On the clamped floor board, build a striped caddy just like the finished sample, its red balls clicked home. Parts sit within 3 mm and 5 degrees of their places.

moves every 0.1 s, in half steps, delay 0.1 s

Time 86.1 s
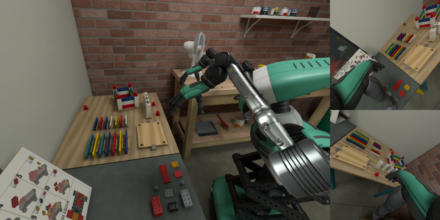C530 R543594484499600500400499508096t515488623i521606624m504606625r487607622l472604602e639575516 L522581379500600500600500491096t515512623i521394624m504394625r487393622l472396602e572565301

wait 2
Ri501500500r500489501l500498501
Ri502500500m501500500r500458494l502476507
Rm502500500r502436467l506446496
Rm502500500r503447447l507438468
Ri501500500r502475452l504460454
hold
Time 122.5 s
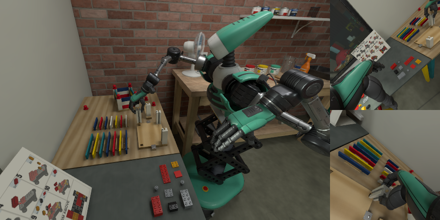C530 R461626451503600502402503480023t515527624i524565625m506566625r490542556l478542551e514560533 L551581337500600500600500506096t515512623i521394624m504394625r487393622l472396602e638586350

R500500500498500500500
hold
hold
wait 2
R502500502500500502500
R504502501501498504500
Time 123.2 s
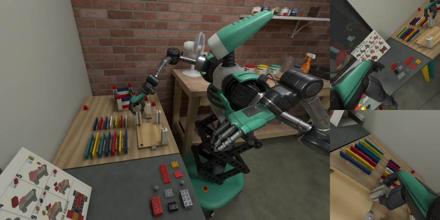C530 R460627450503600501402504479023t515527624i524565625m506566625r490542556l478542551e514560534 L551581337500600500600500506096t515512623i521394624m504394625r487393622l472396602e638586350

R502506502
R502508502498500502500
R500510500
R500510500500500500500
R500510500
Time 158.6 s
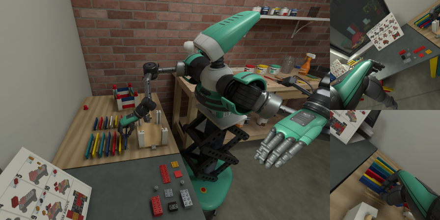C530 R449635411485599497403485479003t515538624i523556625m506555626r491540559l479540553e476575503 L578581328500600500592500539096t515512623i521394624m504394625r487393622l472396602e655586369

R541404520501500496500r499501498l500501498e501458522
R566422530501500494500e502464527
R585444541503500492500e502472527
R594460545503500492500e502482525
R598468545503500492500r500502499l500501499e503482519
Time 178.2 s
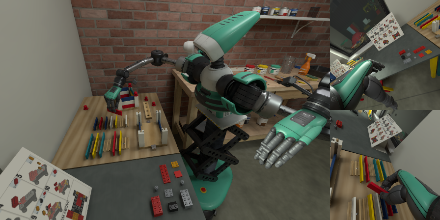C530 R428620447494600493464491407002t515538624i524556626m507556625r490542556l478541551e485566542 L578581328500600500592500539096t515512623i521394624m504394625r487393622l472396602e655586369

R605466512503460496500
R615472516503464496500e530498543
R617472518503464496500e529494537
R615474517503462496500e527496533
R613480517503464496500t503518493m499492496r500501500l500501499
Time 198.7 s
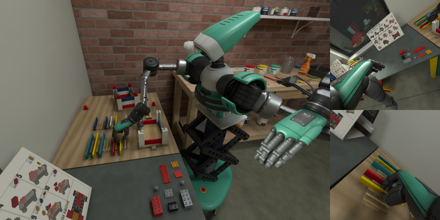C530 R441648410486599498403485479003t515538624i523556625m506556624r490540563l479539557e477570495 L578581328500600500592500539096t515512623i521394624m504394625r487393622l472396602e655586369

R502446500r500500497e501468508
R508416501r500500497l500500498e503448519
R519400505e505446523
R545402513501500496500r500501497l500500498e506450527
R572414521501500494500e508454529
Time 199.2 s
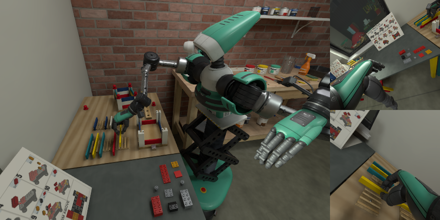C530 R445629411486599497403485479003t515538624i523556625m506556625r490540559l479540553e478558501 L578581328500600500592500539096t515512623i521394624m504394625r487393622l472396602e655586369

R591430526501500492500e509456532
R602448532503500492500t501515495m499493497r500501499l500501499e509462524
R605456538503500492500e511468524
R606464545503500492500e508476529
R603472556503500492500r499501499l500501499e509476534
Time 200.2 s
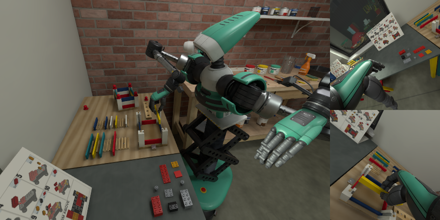C530 R492615433494600499403494478003t515538624i523556625m506556625r490542556l478542551e481547512 L578581328500600500592500539096t515512623i521394624m504394625r487393622l472396602e655587369

R517520507
R506506503
hold
hold
hold
hold
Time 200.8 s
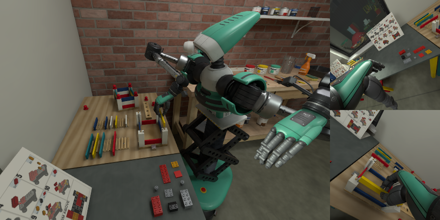C530 R497620435495600500403495478003t515538624i523556625m506556625r490542556l478542551e480549510 L578581328500600500592500539096t515512623i521394624m504394625r487393622l472396602e655587369

hold
R500502500
R500506500500500498500
R500508500501498496500
R498508500
R500508500
R500508500
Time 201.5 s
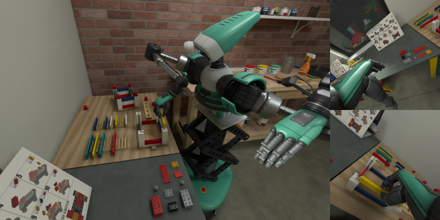C530 R497622435497600500403497477003t515538624i523556625m506556625r490542556l478542551e480551510 L578581328500600500592500539096t515512623i521394624m504394625r487393622l472396602e655587369

R500508500
R500510500
hold
hold
R500500502
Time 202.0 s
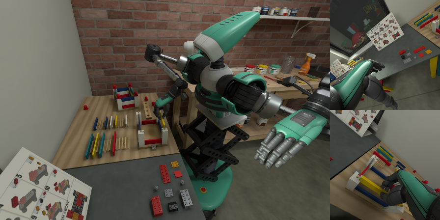C530 R497624435496600500403497477003t515538624i523556625m506556625r490542556l478542551e479552510 L578581328500600500592500539096t515512623i521394624m504394625r487393622l472396602e655587369

hold
hold
hold
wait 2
R502524500
R502546498e495516479
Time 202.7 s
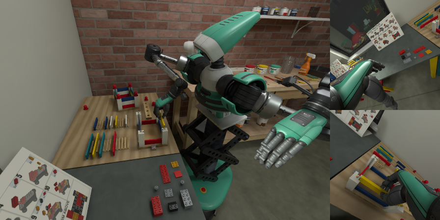C530 R497625435496600500403496477003t515538624i523556625m506556625r490542556l478542551e479552510 L578581328500600500592500539096t515512623i521394624m504394625r487393622l472396602e655587369

R500552498498500502500
R500544500
R500534502
R502522500
R502512500
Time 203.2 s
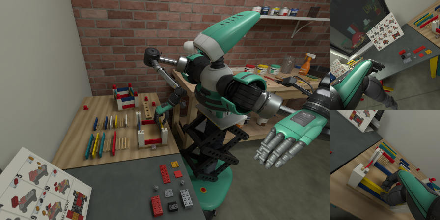C530 R497637435496600499403496477003t515538624i523556625m506556625r490542556l478542551e478557506 L578581328500600500592500539096t515512623i521394624m504394625r487393622l472396602e655586369

hold
Rt500514495r500501500
hold
Rt500511496i499494498m500494497
R500500500t500504499i500498499m500498499r500499500
Rt500499500i500501500m500501500r500499500
Rt500499500i500502500m500502500
Rt500498500i500502500m500502500
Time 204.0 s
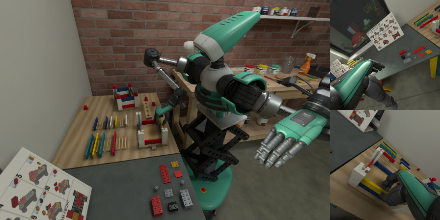C530 R497638435496600499403496477006t514536624i524558625m506558625r490542556l478542551e477558505 L578581328500600500592500539096t515512623i521394624m504394625r487393622l472396602e655586369

Rt500498500i500502500m500502500
R500494500t500496500i500503500m500503500
R496472499i500503500r500500502l500499501
R488454496t501497500m500502500r500499504l500499504
R456462485l500499503e507478523
R419480472500500502500i500501500m500501500r500499506l501498505e505486521
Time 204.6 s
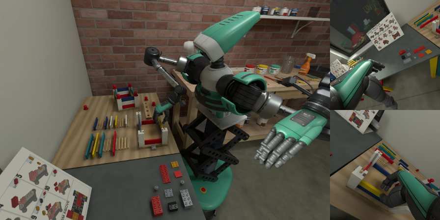C530 R496633434496600499403496477014t514532624i524561625m506561625r490542558l478541552e478556507 L578581328500600500592500539096t515512623i521394624m504394625r487393622l472396602e655586369

R399496462499500504500l500500503e500502512
R389508461499500506500r500499505l500500503e498510500
R387514460499500506500r500500502l500500502e498510490
R389512461497500506500r500500502e496516485
R389512461497500506500l501500501e495520479
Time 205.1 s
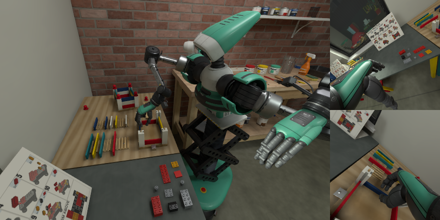C530 R469631424493600499403493478015t515532624i524562625m506562625r490540565l478540557e478556509 L578581328500600500592500539096t515512623i521394624m504394625r487393622l472396602e655586369

R389516461499500506500l501500501e494524471
R387512458499500506500e497518465
R389514459497500506500e498522459
R389514459497500508500l500499501e499528451
R391516461e502534446
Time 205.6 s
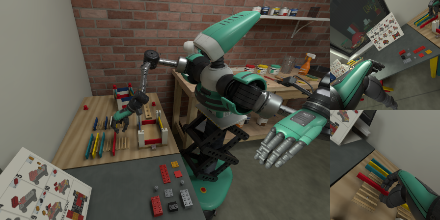C530 R439635413489599498403489478015t515532624i524562625m506562625r490540566l479540559e477561500 L578581328500600500592500539096t515512623i521394624m504394625r487393622l472396602e655586369

R399518462497500506500e505540442
R408522466e509542439
R431522475499500504500
R454516483
R477510490
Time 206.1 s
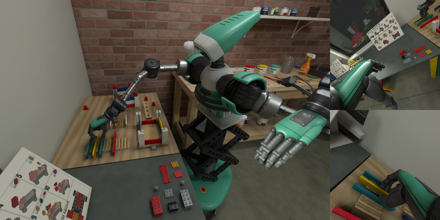C530 R413640404487599498403487478015t515532624i524562625m506562625r490540566l479539560e479571485 L578581328500600500592500539096t515512623i521394624m504394625r487393622l472396602e655586369

hold
hold
hold
hold
hold
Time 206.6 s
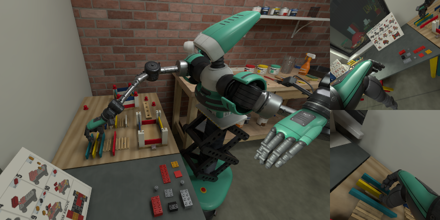C530 R410641403486599497404486478015t515532624i524562625m506562625r490540566l479539560e480573482 L578581328500600500592500539096t515512623i521394624m504394625r487393622l472396602e655586369

hold
R500512500498502502500
R500524500
R502528500
R500522500t500502500i500498500m500498500
R500516500t500504500i500496500m500496500
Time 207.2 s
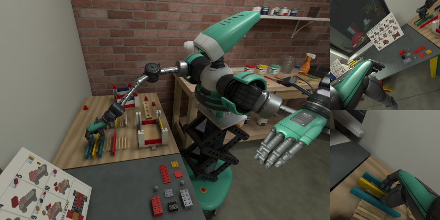C530 R410646402485599496403485479015t515532624i524562625m506562625r490540566l479539560e480577481 L578581328500600500592500539096t515512623i521394624m504394625r487393622l472396602e655586369

R502510500t500504500i500496500
Rt500504500i500495500m500496500
Rt500504500i500495500m500496500
Rt500504500i500495500m500496500
Rt500501500i500499500m500501500
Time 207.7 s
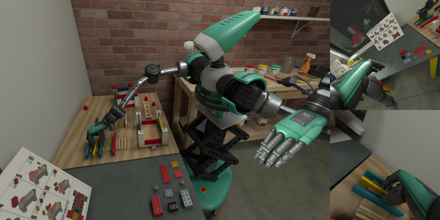C530 R410647402485599496403485479006t515536624i524557626m506557625r490540566l479539560e480577481 L578581328500600500592500539096t515512623i521394624m504394625r487393622l472396602e655586369

Rt501507498i499497499m500498499r500500499l500501499
Rt501514495i498495497m500496497r500500497l501500497
Rt502517493i498492496m500492496
Rr500500497l501501497
R500494500t502516494i499491497m499492497r500500497l501501497
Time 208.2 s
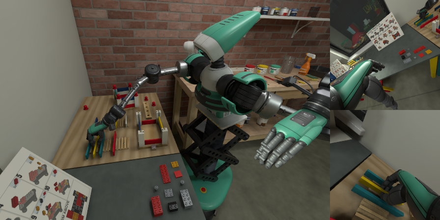C530 R410647402485599496403485479003t515538624i523556625m506556625r490540564l479539557e480577481 L578581328500600500592500539096t515512623i521394624m504394625r487393622l472396602e655586369

R502472502
R511448506r500500497l500500498
R538432516500500498500r500500497l500500498e489442547
R566428530501500496500e488428565
R589436542501500494500r500501497l500501498e491436573
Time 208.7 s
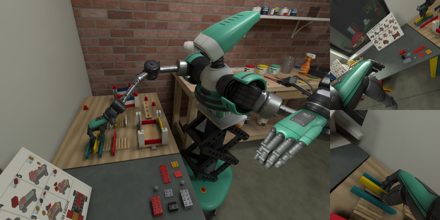C530 R416636405485599496403485479003t515538624i524556625m506556625r490540559l479540553e478566491 L578581328500600500592500539096t515512623i521394624m504394625r487393622l472396602e655586369

R602448546503500494500e497446572
R608452547503500492500e502454567
R608454547503500492500e506458564
R606452547503500492500r499501499l500501499e510460554
R606456547503500492500e513464550 Le500502500
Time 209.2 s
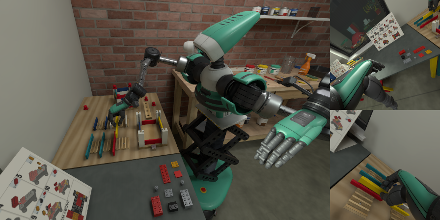C530 R444622418489599497403489479003t515538624i524556625m506556625r490541557l479541552e479553509 L578581328500600500592500539096t515512623i521394624m504394625r487393622l472396602e655586369

R602464546503500492500e514468543
R591476540503500492500
R561506525
R528530512
R510528503
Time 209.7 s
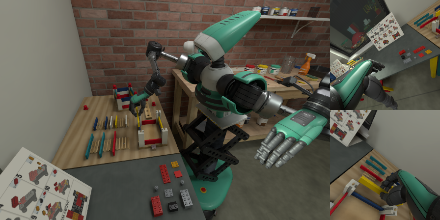C530 R466617428493600499403493478003t515538624i524556625m506556625r490542556l478542551e480550516 L578581328500600500592500539096t515512623i521394624m504394625r487393622l472396602e655587369

R502510500
R500500500500500498500
hold
hold
hold
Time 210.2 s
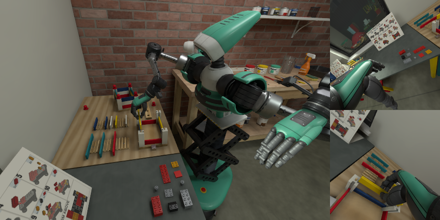C530 R466620428494600499402494479003t515538624i524556625m506556625r490542556l478542551e480551516 L578581328500600500592500539096t515512623i521394624m504394625r487393622l472396602e655587369

hold
R500502500
R502506500502500500500
R502508500
R500508500502500500500
R500508500
R500508500
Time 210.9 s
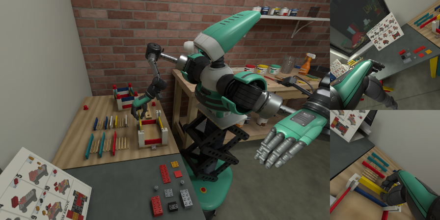C530 R466622428494600501403494478003t515538624i524556625m506556625r490542556l478542551e480552515 L578581328500600500592500539096t515512623i521394624m504394625r487393622l472396602e655587369

R500508500
R500508500
R500508500
hold
hold
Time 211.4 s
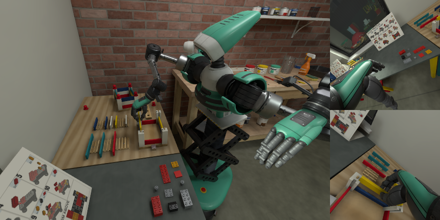C530 R466624428494600501403494478003t515538624i524556625m506556625r490542556l478542551e479553514 L578581328500600500592500539096t515512623i521394624m504394625r487393622l472396602e655587369

hold
hold
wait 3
R502524500e497506493
R502546502500500498500e494514487 Le502496500
R500552500
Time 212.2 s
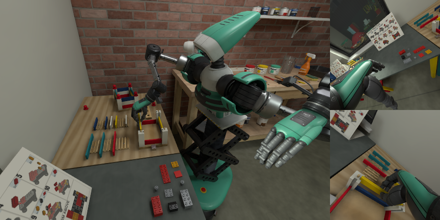C530 R466628428494600501402495479003t515538624i524556625m506556625r490542556l478542551e479553514 L578581328500600500592500539096t515512623i521394624m504394625r487393622l472396602e655587369

R500542500
R504536503
R502522500500502500500
R500512500
hold
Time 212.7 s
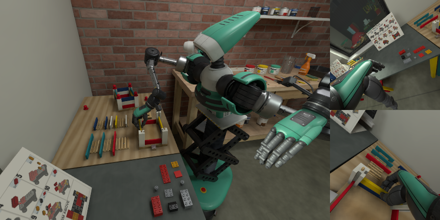C530 R466637428495600501402495479003t515538624i524556625m506556625r490542556l478542551e478558511 L578581328500600500592500539096t515512623i521394624m504394625r487393622l472396602e655586369

hold
hold
Rt501508497i499495498m500496498r500501500
R500498500t499500500i500499500m500499500r500500499
Rt500499500i500501500m500501500r500499500
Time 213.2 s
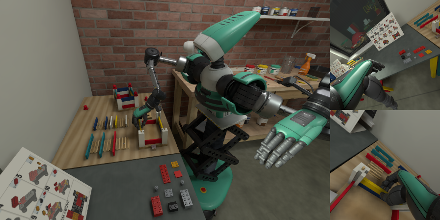C530 R466637428495600501402495479004t515537624i524556625m506556625r490542556l478542551e478558511 L578581328500600500592500539096t515512623i521394624m504394625r487393622l472396602e655586369

Rt500499500i500502500m500502500r500499500
Rt500499500i500503500m500503500
R500494500t500498500i500503500m500503500r500501500
R498474502t500497500i500504500m500503500
R489456506m500503500r500500503l500499501e507474517
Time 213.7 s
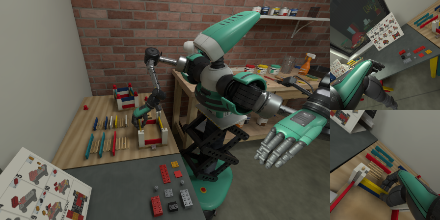C530 R466636428495600501402496479010t515534624i524559625m506559625r490542556l478542551e478558511 L578581328500600500592500539096t515512623i521394624m504394625r487393622l472396602e655586369

R456456526499498504500t500498500r500499504l501498505
R426466545497498508500r500498507l500499504
R415472566497500510500t500499500i499501500r500499506l500499503
R421474579497498510500l501498503e523502588
R444490591497498510500r500500502l501498503e534508594
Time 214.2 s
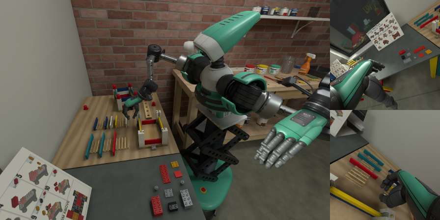C530 R448626441489599499403489478015t515532624i524562625m506562625r490540564l478540556e482555530 L578581328500600500592500539096t515512623i521394624m504394625r487393622l472396602e655586369

R463514594497500508500r500500502l501499503e537522591
R472550575e525542564
R472572548500500502500e510554538
R475568531l500501501e502540514
R483548518
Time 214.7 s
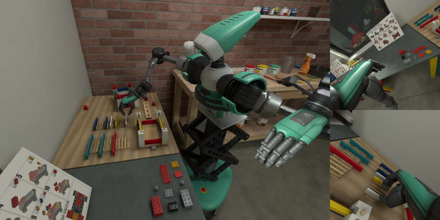C530 R440637458486599497404485478015t515532624i523562625m506562625r490540566l479538558e487563544 L578581328500600500592500539096t515512623i521394624m504394625r487393622l472396602e655586369

R493520509
Rl500500501
hold
hold
hold
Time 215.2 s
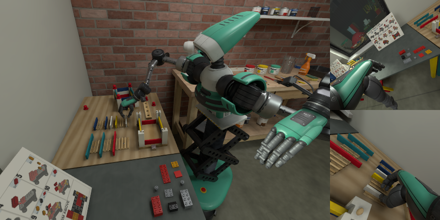C530 R438641460485599497404485478015t515532624i523562625m506562625r490540566l479539560e487566545 L578581328500600500592500539096t515512623i521394624m504394625r487393622l472396602e655586369

hold
R500500500
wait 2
R500512500
R500526500500502500500
R500530500
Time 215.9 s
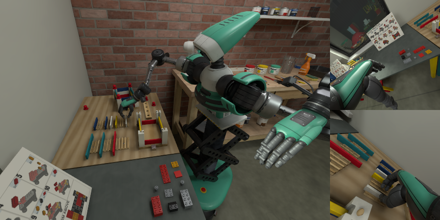C530 R438643460485599497404485478015t515532624i523562625m506562625r490540566l479539560e487567544 L578581328500600500592500539096t515512623i521394624m504394625r487393622l472396602e655586369

R498524500t500502500i500497500m501498500
R500516500t500505500i500495500m501495500
R500508500
Rt500504500i500495500m500495500
Rt500504500i500495500m500495500
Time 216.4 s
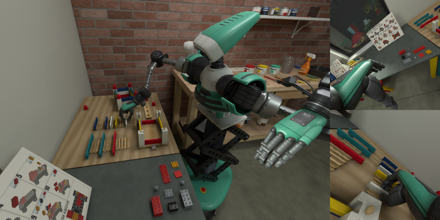C530 R438648460485599497403485479008t515535624i523558625m507558625r490540566l479539560e486569543 L578581328500600500592500539096t515512623i521394624m504394625r487393622l472396602e655587369

Rt500499500i500495500m500499500
Rt500503499i500498499m499498499
Rt501511496i499497498m499496497r500500498l500500498
Rt502518493i498495497m499493496r500500497l501500497
Rt502518493i498493497m500493496
